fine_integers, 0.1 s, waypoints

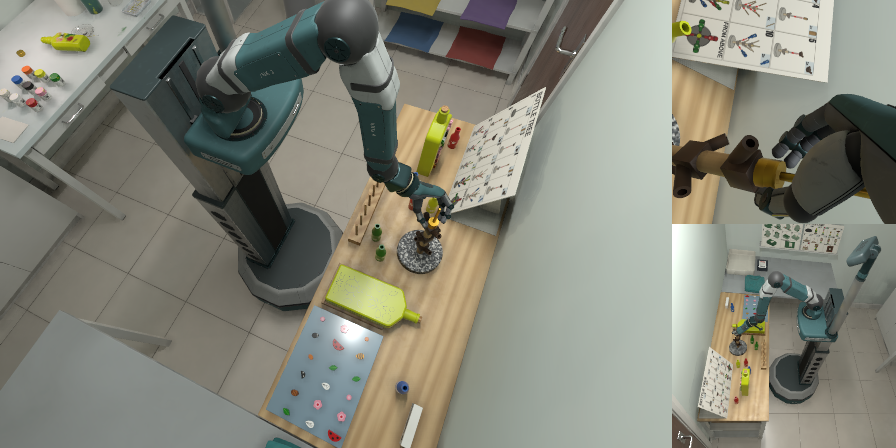R 582 33 258, 43 -44 -78, 70 71 -2, 33, tips 15 23 124, 21 71 125, 4 71 125. Base. Camera 550 -421 1163, -21 35 -91, 91 41 -6
58201,3307,25839,9385,23239,-3513,3322,1526,2266,12418,2138,7070,12547,385,7105,12529,0,0,0

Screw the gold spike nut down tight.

58021,3358,25649,7730,21977,-3565,3434,1480,2226,12405,2142,6999,12459,380,7065,12457,17,0,4
